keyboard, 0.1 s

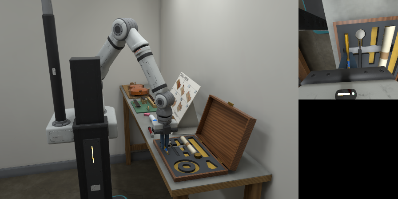R 64 550 1075, 0 100 1, 97 0 23, 7. Base. Camera 582, 0 29 96, 100 1 0

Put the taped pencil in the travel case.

> z15
